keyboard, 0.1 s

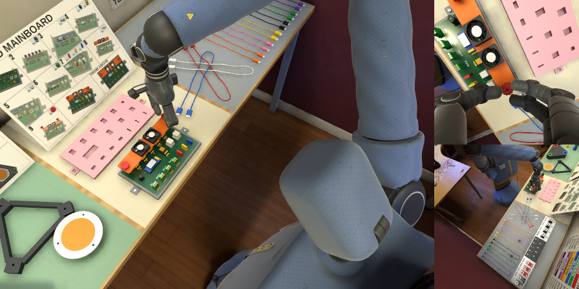R -134 794 581, 0 100 -1, -45 1 89, 13, tips 0 -19 159, 15 16 161, -15 16 161. Base. Camera 1618, 2 85 52, 100 -3 0

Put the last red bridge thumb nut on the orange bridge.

> f1 x13
